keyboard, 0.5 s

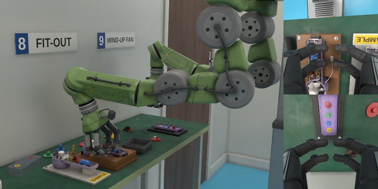R 71 353 1539, 0 100 0, -51 0 -86, 9, tips 18 -12 130, 18 13 130, -18 12 130, -18 -12 131. L -102 403 1096, 38 92 3, -51 24 -83, 9, tips 18 13 131, 18 -13 130, -18 -13 131, -18 13 131. Base. Camera 1255, 0 19 98, 100 -2 0

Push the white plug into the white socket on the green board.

L> a1 f8 x1
